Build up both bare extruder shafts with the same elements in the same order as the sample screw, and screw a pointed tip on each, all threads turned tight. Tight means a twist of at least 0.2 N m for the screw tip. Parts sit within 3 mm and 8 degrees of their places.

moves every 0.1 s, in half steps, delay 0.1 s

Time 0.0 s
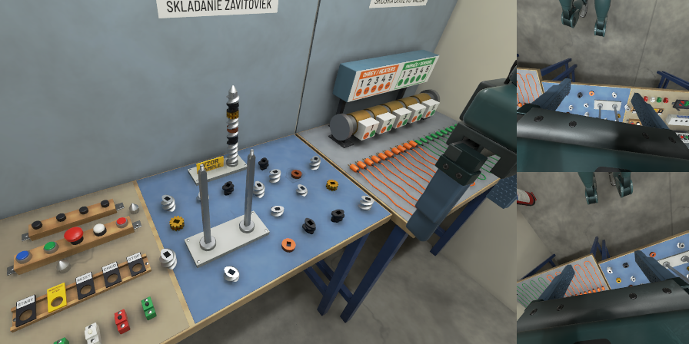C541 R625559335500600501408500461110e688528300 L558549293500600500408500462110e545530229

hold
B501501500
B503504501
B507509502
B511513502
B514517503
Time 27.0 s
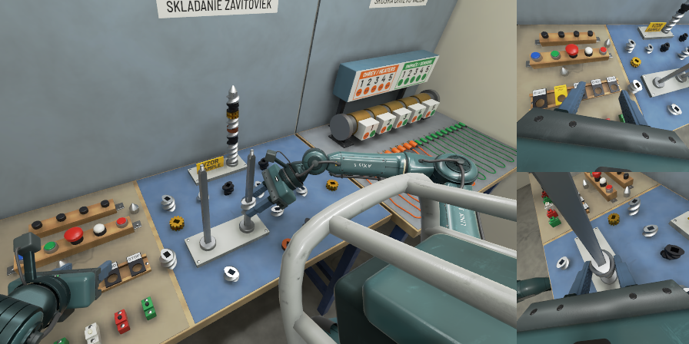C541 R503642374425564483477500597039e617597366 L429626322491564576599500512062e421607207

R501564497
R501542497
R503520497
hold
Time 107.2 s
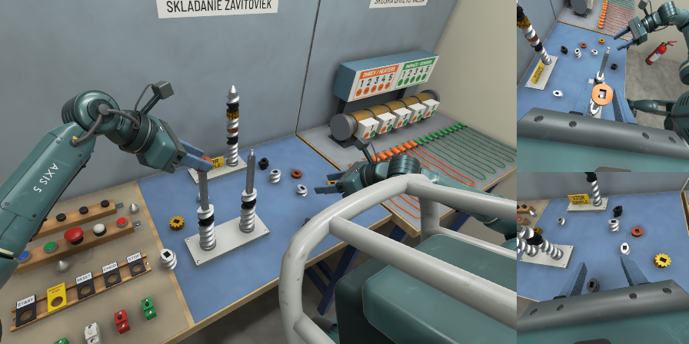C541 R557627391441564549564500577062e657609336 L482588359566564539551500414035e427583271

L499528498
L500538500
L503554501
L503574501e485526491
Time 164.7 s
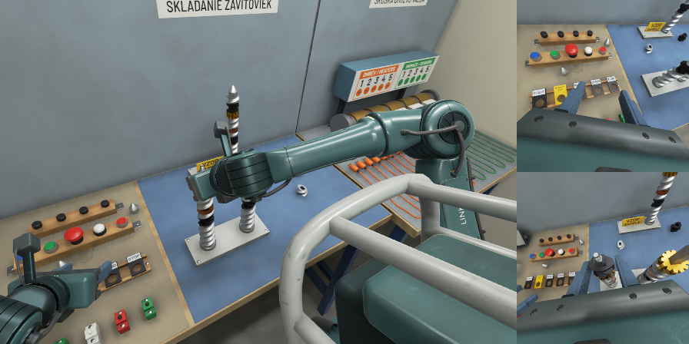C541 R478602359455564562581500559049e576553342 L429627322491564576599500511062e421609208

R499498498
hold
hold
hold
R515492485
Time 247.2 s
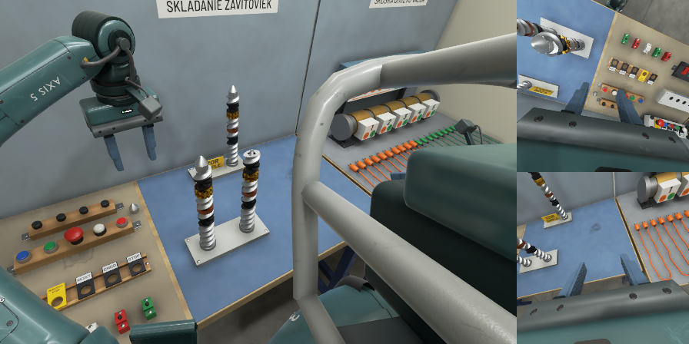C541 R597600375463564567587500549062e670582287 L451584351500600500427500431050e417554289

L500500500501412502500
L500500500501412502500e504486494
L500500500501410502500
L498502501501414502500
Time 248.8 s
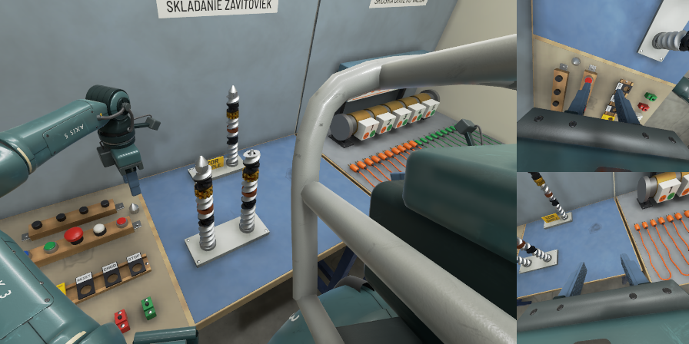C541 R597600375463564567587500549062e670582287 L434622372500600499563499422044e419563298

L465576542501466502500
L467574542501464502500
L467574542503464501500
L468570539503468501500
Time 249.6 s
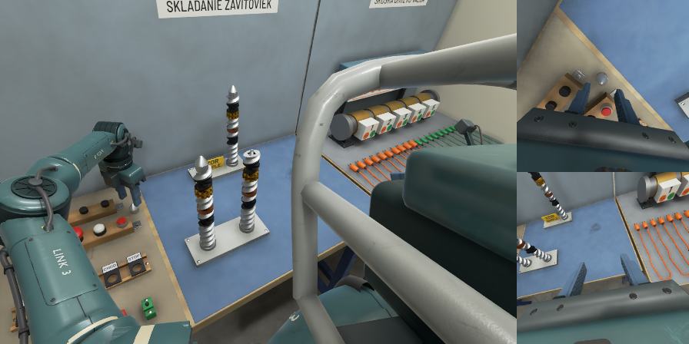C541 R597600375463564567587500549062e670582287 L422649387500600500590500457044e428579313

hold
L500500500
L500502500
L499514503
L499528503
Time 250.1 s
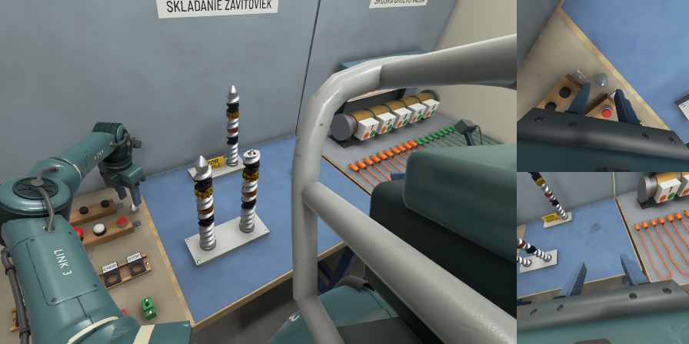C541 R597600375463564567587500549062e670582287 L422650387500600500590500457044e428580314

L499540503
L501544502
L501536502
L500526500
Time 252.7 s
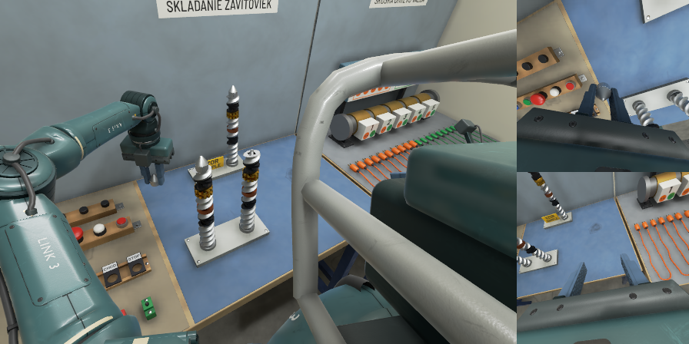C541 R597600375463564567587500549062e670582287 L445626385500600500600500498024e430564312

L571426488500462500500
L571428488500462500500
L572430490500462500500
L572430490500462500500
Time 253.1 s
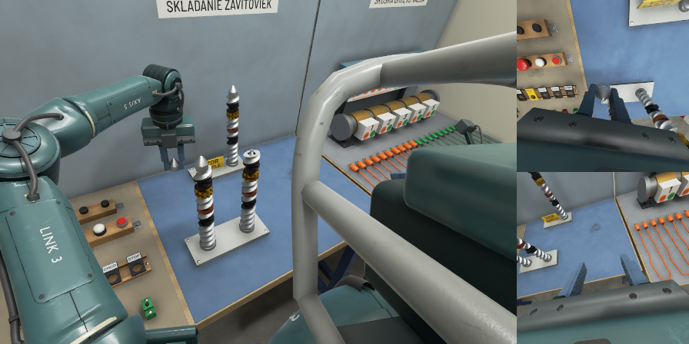C541 R597600375463564567587500549062e670582287 L463609382500600500596500529024e437552312

L573432489501462502500
L576434486501462502500
L578438485500462500500
L580442484500464500500e551462503
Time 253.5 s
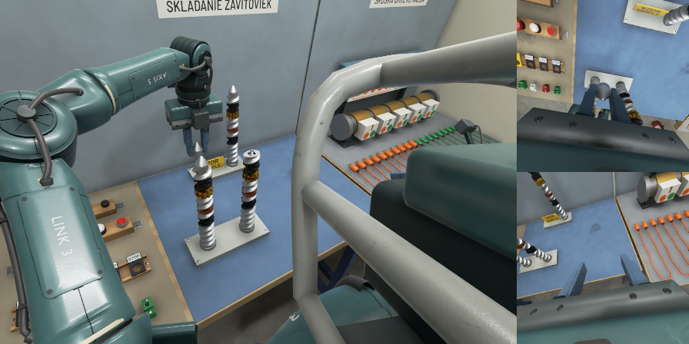C541 R597600375463564567587500549062e670582287 L477596380499600500586500551024e443546313

L582448484500462500500e555462501
L583458481500462500500e552468500
L583470481500462500500e550474501
L583484481500464500500
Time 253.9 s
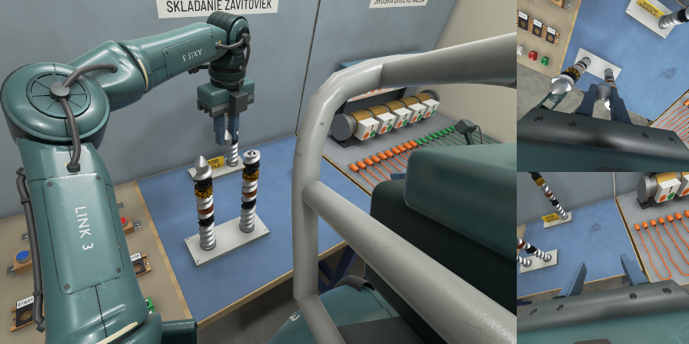C541 R597600375463564567587500549062e670582287 L494585376500600500569500573024e454538313

L580496480500466500500
L566506482500472500500
L548510485500478500500
L525508492
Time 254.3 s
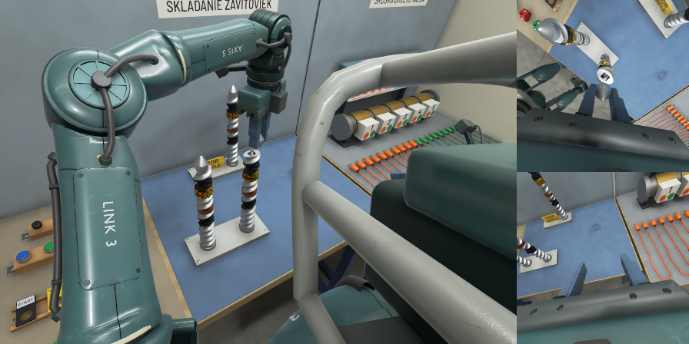C541 R597600375463564567587500549062e670582287 L512584371500600500547501588024e465534314

hold
hold
hold
L483502507
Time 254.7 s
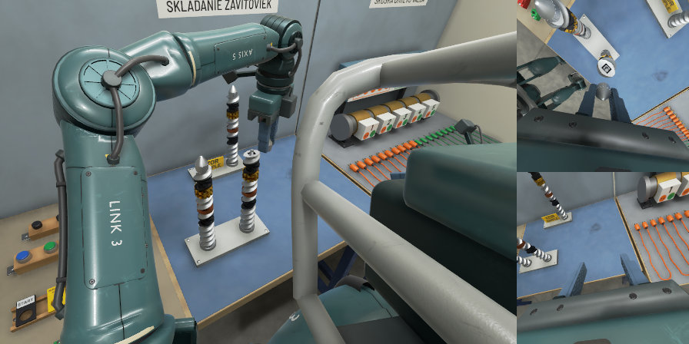C541 R597600375463564567587500549062e670582287 L514585370500600499545501589024e465534314

L469504515
L466506516
L472506511
L483508507
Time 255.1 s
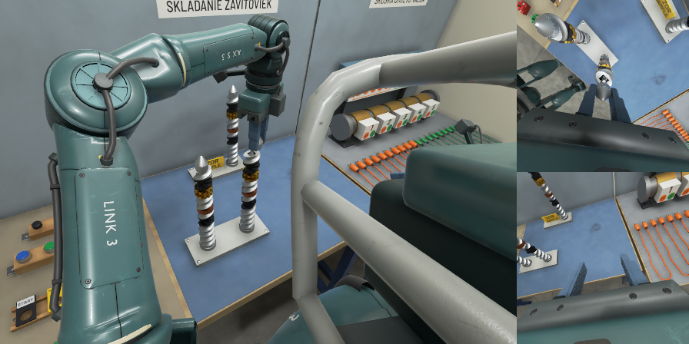C541 R597600375463564567587500549062e670582287 L508586373500600499545501589024e463536314

L493512503
L498514501
L500512500
L500512500
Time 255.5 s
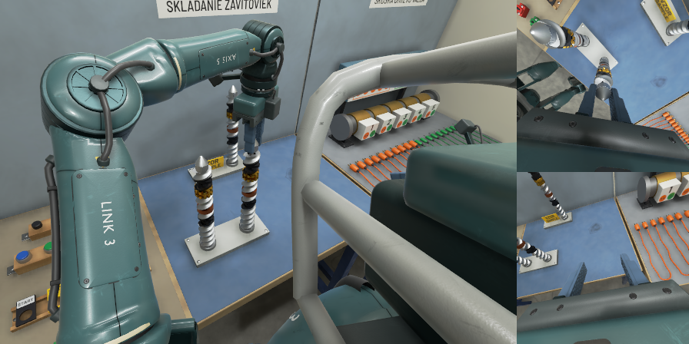C541 R597600375463564567587500549062e670582287 L507588374500600499545501589024e461537314

L500512500
L500508500
hold
hold
L500498500
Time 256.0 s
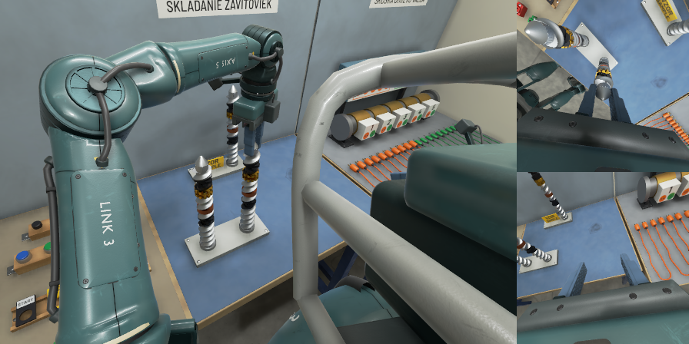C541 R597600375463564567587500549062e670582287 L507590374500600500545500589024e461537315

L500494500
L500492500
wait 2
L500498500
L500508500500506500500
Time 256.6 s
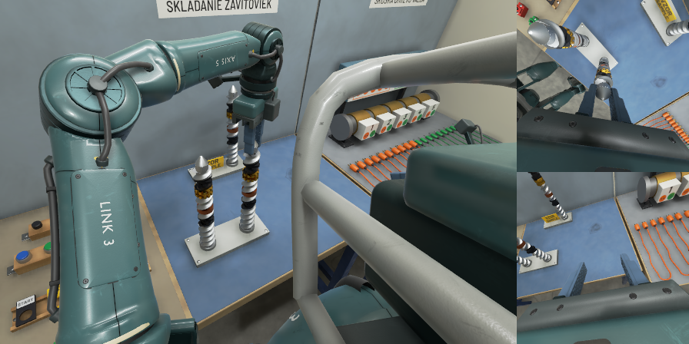C541 R597600375463564567587500549062e670582287 L507589374500600500545500589024e461537315

L500508500500544500500
L500504500497584499500
L500502500497602499500e493516509
L500502500499606498500
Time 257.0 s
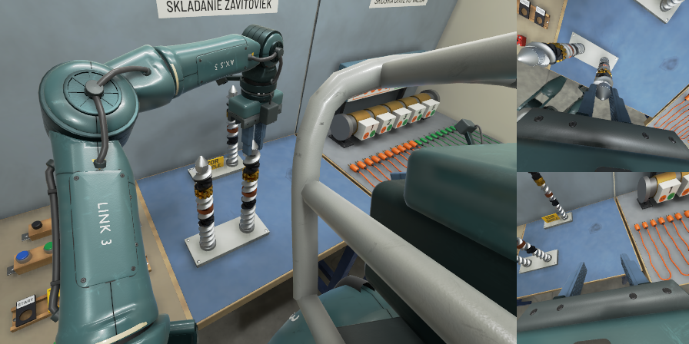C541 R597600375463564567587500549062e670582287 L507590374500600499576501565025e460539316

L501502502499608498500
L503502501497608497500
L503504501497608497500
L503504501498608496500
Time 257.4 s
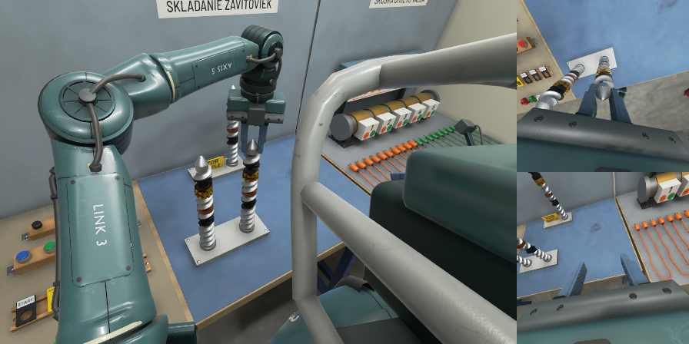C541 R597600375463564567587500549062e670582287 L506590374499600499600501492024e458543318

L503504501498608496500e495516509
L504504500497608497500
L504504500497608497500
L504504500498608496500
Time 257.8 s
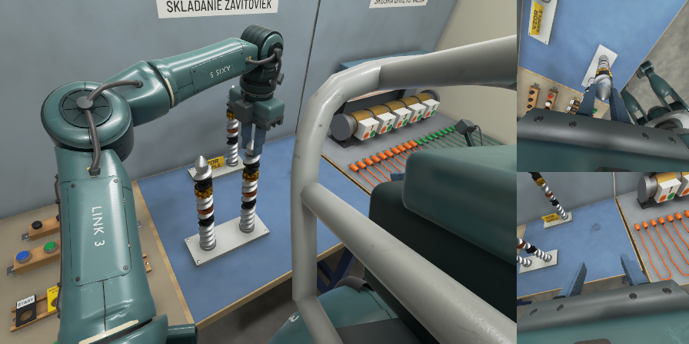C541 R597600375463564567587500549062e670582287 L506590374499600500564501424024e456546319

L504504500498608494500
L506504500496608495500
L506504500497610497500e501512508
L506504500495608498500
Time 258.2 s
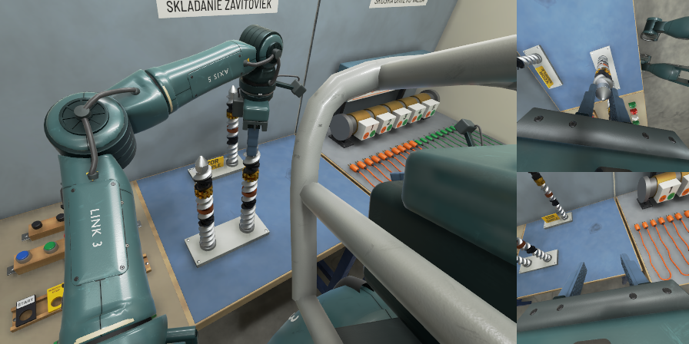C541 R597600375463564567587500549062e670582287 L506590374499600501481501402024e455551321

L506504498495608498500
L506504498495606498500
L506504498495610498500
L505504496495608498500
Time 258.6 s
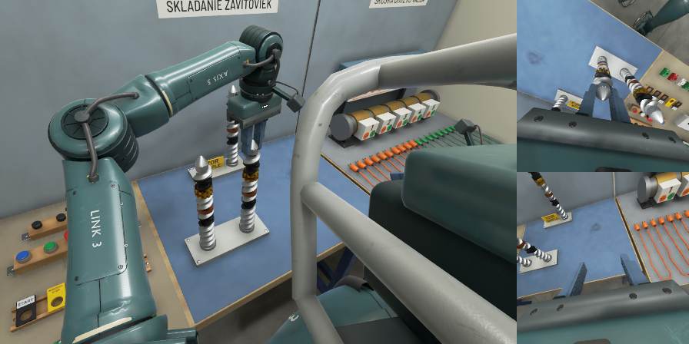C541 R597600375463564567587500549062e670582287 L506590374500600501423500436024e454553323

L505504496495608498500e502510506
L505504496496608500500e504494498
L503504497496610500500
L503504497496602500500e503502503
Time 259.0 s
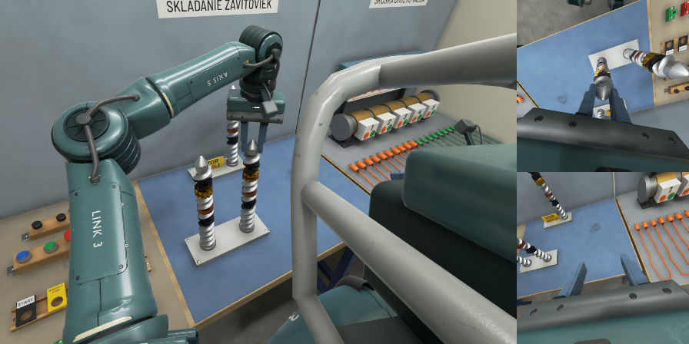C541 R597600375463564567587500549062e670582287 L506590374500600500402500519024e454554323

L503502497497566499500
hold
hold
hold
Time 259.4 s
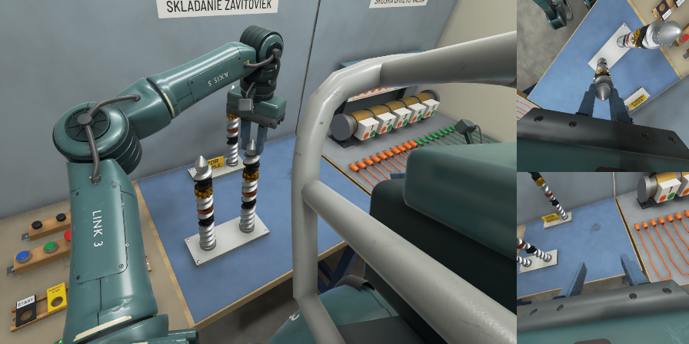C541 R597600375463564567587500549062e670582287 L506590374500600500411500546024e455555323

L503504497498500501512
hold
hold
L500500500
L500500500500476500500
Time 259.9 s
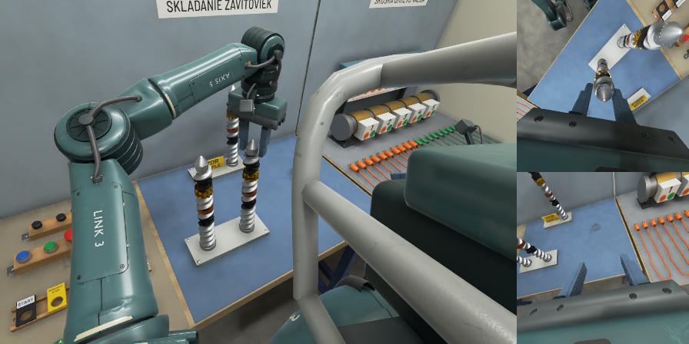C541 R597600375463564567587500549062e670582287 L507590374499600500412500547036e455555324

L500500500500432500500
L500500500501402502500
L500498500503392501500
L500500500503390501500e501482491
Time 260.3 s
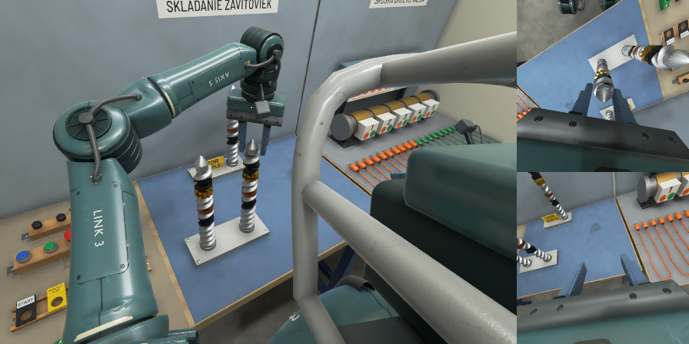C541 R597600375463564567587500549062e670582287 L507590374500600499400500506036e455554323

L500500500501390502500
L500500500501390502500
L500498500503390503500
L498500501502390504500
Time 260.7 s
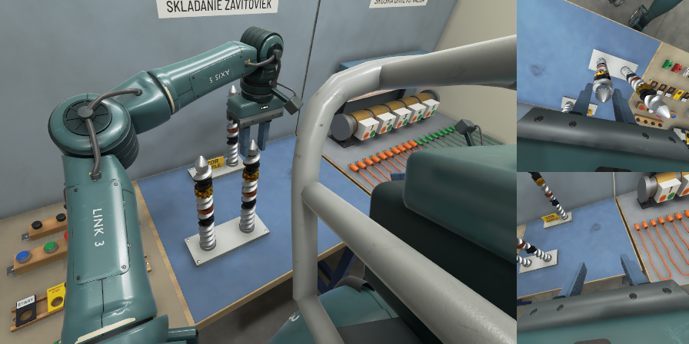C541 R597600375463564567587500549062e670582287 L507590374500600499426499433036e455551322

L500500500501390502500e505480491
L500500500503390501500
L500498500503392501500
L498500501501390502500
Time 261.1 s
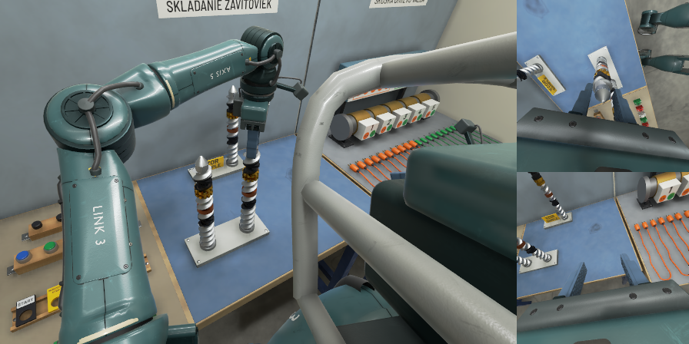C541 R597600375463564567587500549062e670582287 L507590374500600499498499400036e456547320

L498500501501390502500
L500498500501388502500e508478488
L500498500501390502500
L500500500502392504500
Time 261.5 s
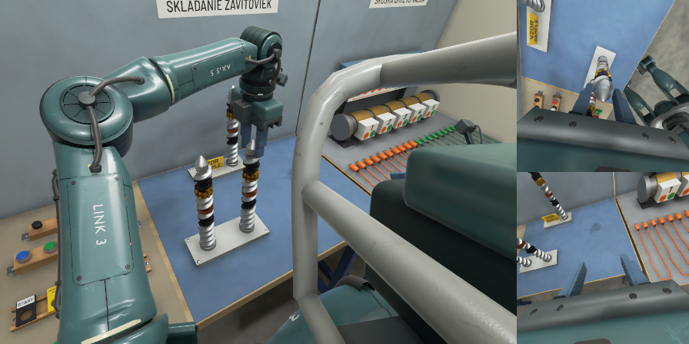C541 R597600375463564567587500549062e670582287 L507590374500600499578499437036e458542318

L500502500502390504500
L500500500503390503500
L500498500503390501500e514476486
L500498500501390502500
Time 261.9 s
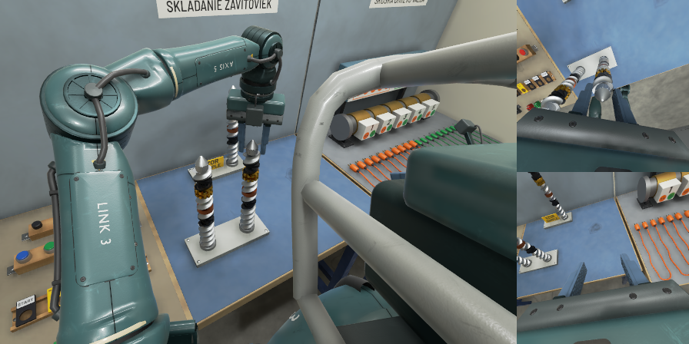C541 R597600375463564567587500549062e670582287 L507590374500600500599500513036e460538315

L500498500501392502500
L500500500501392502500
L500500500501390502500
L500500500501390502500e508490494
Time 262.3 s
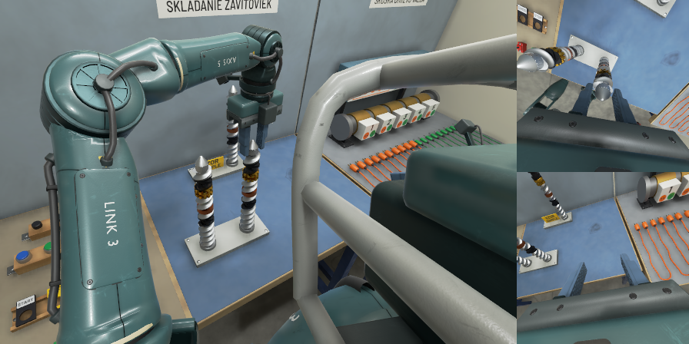C541 R597600375463564567587500549062e670582287 L507590374500600499568501574036e462535313

L501500502502390504500e504496498
L498500501501390502500e502498499
L498500501501390502500
L500500500501414502500
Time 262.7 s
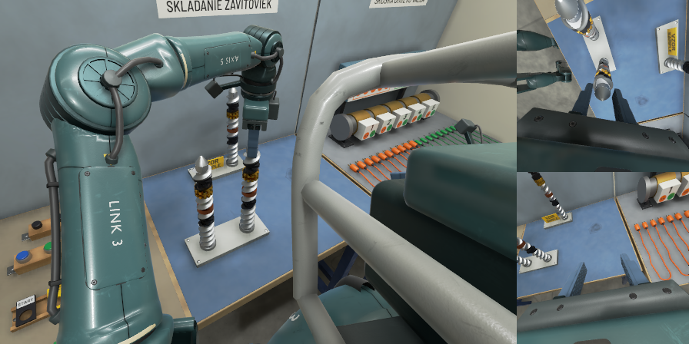C541 R597600375463564567587500549062e670582287 L507590374500600499493501600036e464534313

L502498499501458502500
hold
hold
L500500500500500500464
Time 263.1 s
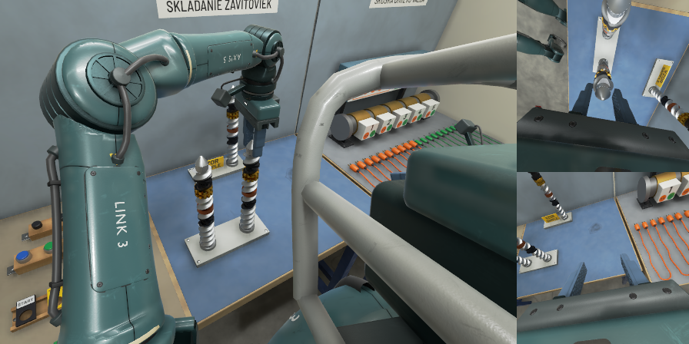C541 R597600375463564567587500549062e670582287 L507590374500600499456500590036e466532312

hold
hold
hold
hold
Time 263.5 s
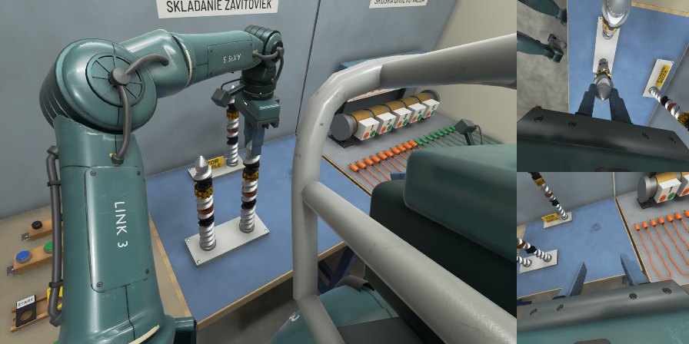C541 R597600375463564567587500549062e670582287 L507590374500600499455500589024e466532312

hold
L498500501499526498500
L500502500499570498500
L500502500499600498500
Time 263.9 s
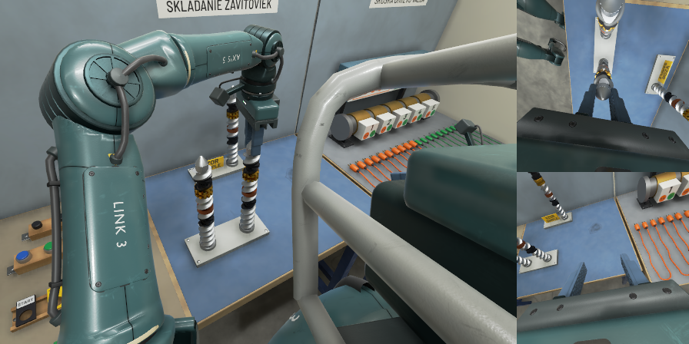C541 R597600375463564567587500549062e670582287 L507590374499600500477500597024e464533312

L500502500498610496500
L500502500497614497500
L498502501497614497500
L498502501497612497500
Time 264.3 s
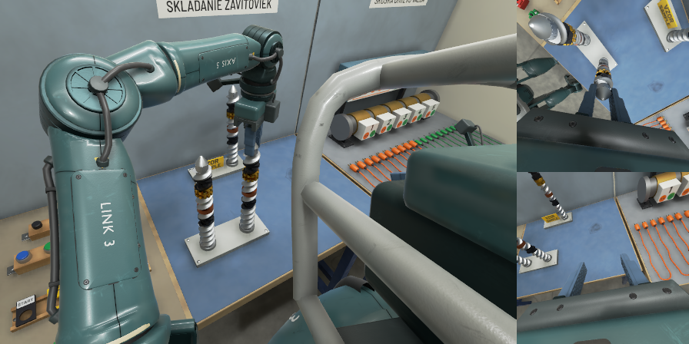C541 R597600375463564567587500549062e670582287 L507590374500600500547500588024e461537314

L499502503497612499500
L501502502497612499500e494518511
L501502502497612499500
L501502502497614499500
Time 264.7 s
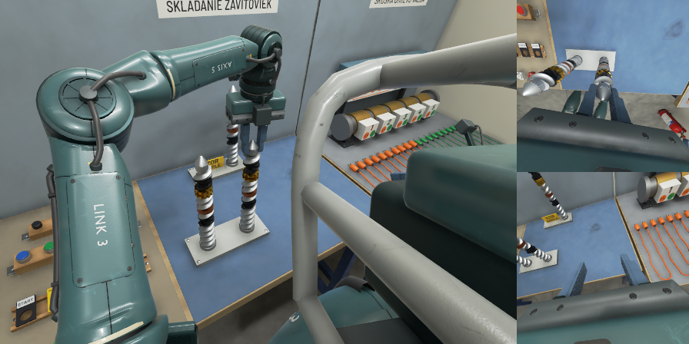C541 R597600375463564567587500549062e670582287 L507590374500600500599500515024e458542317

L501502502497612499500
L501502502497612499500
L501502502498612496500e495516509
L501502502498612496500
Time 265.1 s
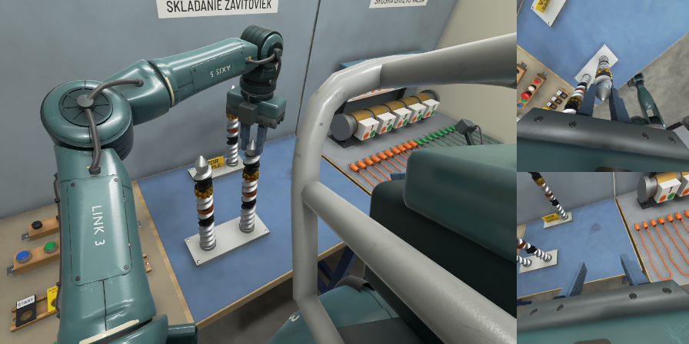C541 R597600375463564567587500549062e670582287 L506590374499600500584500445024e456546319

L503502501497614497500
L503504501497614497500
L503504501497614497500
L503504501496614495500e499514507
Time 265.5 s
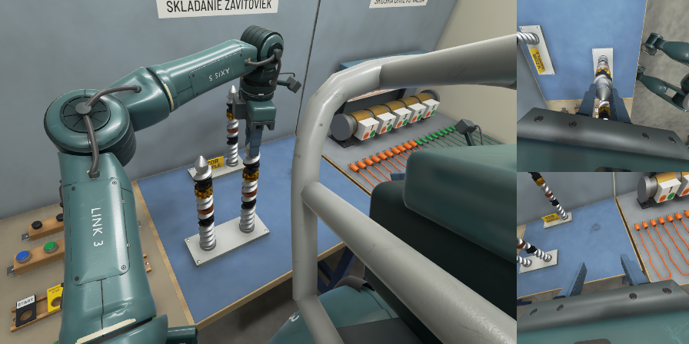C541 R597600375463564567587500549062e670582287 L506590374499600500516501401024e455549321

L503504501494612496500
L503504501495614498500
L503502501495612498500
L502502499495612498500
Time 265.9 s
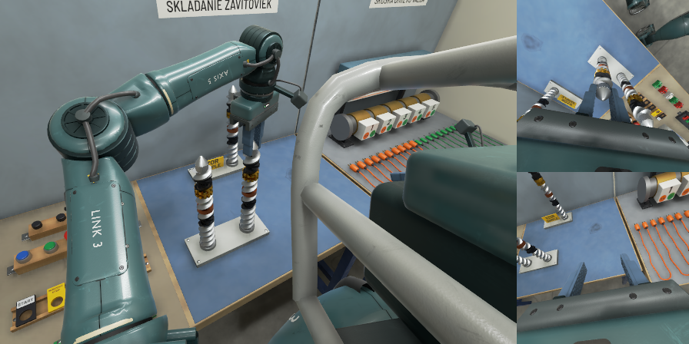C541 R597600375463564567587500549062e670582287 L506590374500600500438500422024e455552322

L502502499497612497500
L502502499497612499500e502506506
L502502499497612499500e504492498
L502502499497614499500
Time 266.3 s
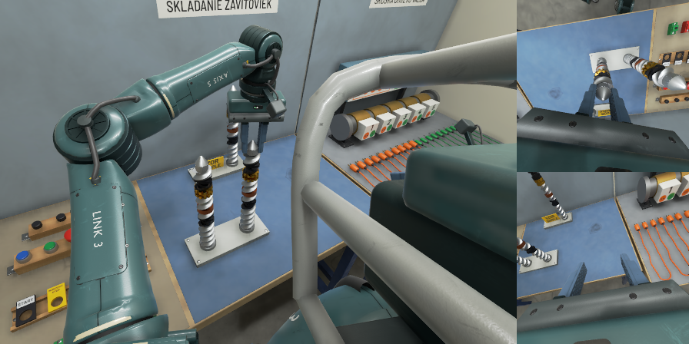C541 R597600375463564567587500549062e670582287 L506590374500600500400500492024e454555324

L502502499497614499500
L502502499497590499500e502506504
L502502499497544499500
hold
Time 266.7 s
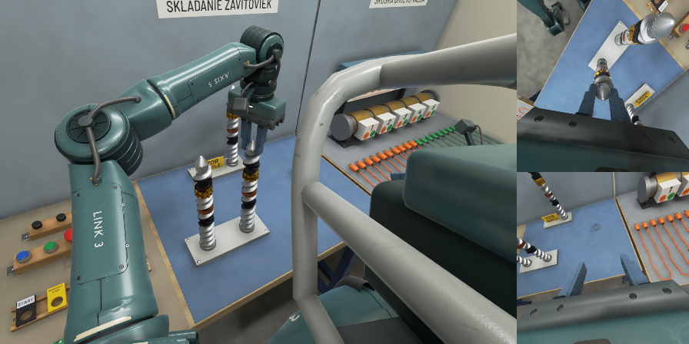C541 R597600375463564567587500549062e670582287 L506590374499600500419499559024e455555324

hold
L502502499499500498513
hold
hold
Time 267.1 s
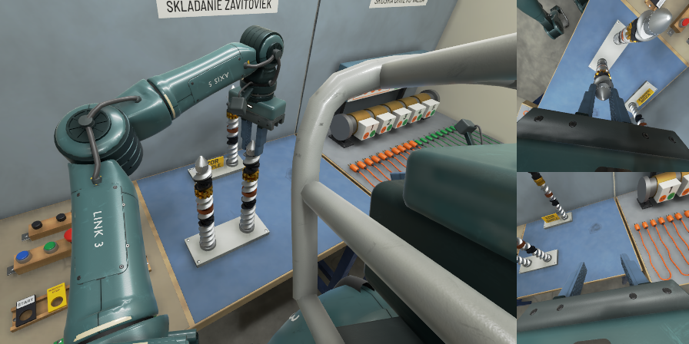C541 R597600375463564567587500549062e670582287 L507590374500600500420500560029e455555324

hold
L498500501500492500500
L498500501501454502500
L500500500501414502500
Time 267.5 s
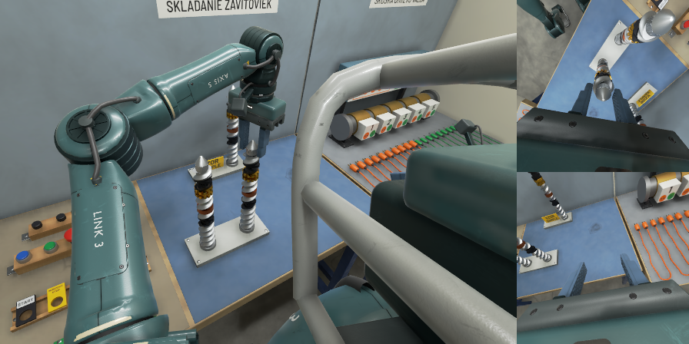C541 R597600375463564567587500549062e670582287 L506590374500600500417500556037e455556324

L502500499501394502500
L500500500501392502500
L500500500501392502500e501484493
L500500500503390501500
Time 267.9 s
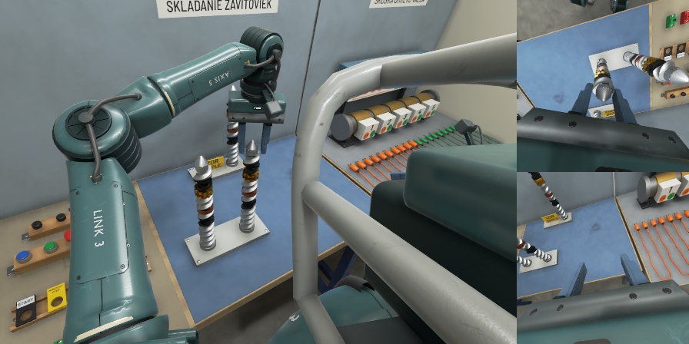C541 R597600375463564567587500549062e670582287 L507590374500600499402500482037e455554323

L500498500503390501500
L500500500501390502500
L500500500501388502500e505480491
L500500500502390504500
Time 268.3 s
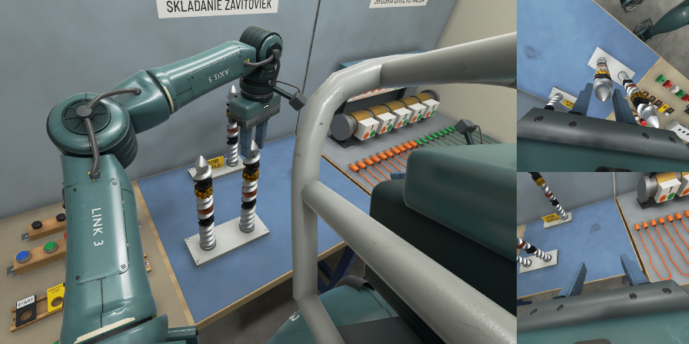C541 R597600375463564567587500549062e670582287 L507590374500600499445499417037e455551322

L500498500502390504500
L500500500501390502500
L498500501503392501500
L498500501503392501500e506478489
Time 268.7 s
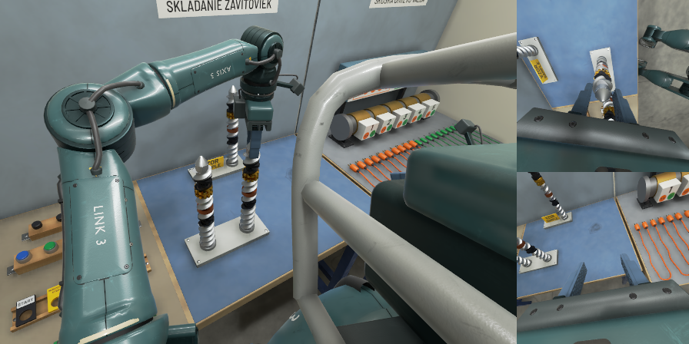C541 R597600375463564567587500549062e670582287 L507590374500600499522499403037e456547320

L500500500501390502500
L500498500501388502500
L500500500502390504500
L500500500502390504500
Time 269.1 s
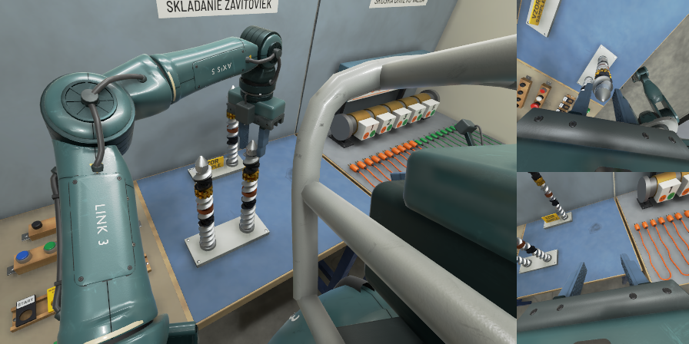C541 R597600375463564567587500549062e670582287 L506590374500600499586499449037e458543318

L502500499503390501500e511478489
L500500500503392501500
L498498501501390502500
L500500500501392502500
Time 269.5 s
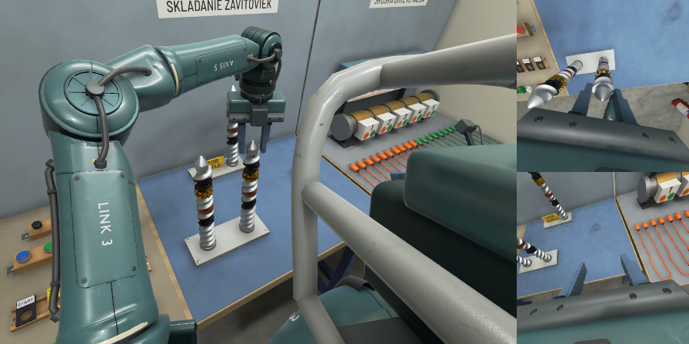C541 R597600375463564567587500549062e670582287 L506590374500600499593500536037e460538315

L500500500502390504500e518476486
L500500500501390502500
L500498500501390502500e510488494
L500500500501390502500e504496498
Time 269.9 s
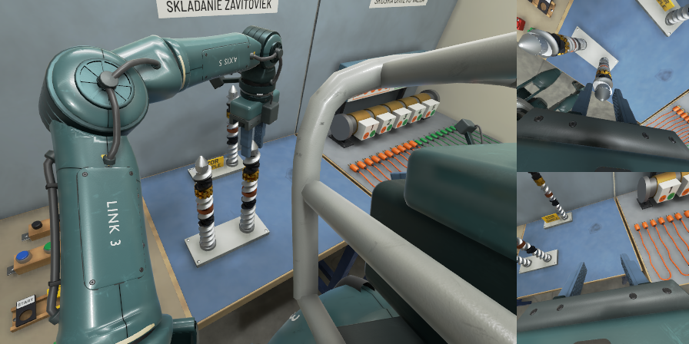C541 R597600375463564567587500549062e670582287 L507590374500600499547501588037e463534313

L500500500501390502500e500500500
L500500500501396502500
L500500500501436502500
L500500500501476502500
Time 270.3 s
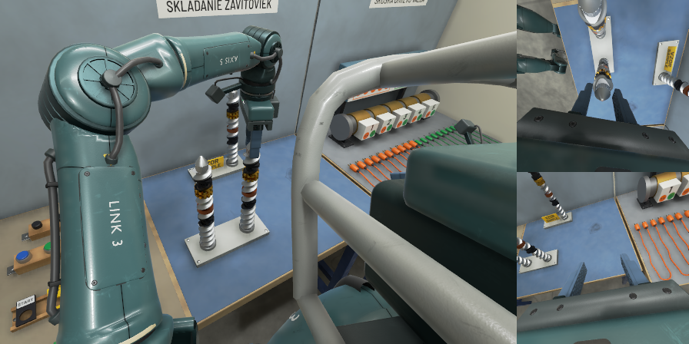C541 R597600375463564567587500549062e670582287 L507590374500600499472501596037e464533312

hold
L500500500500500500463
hold
hold
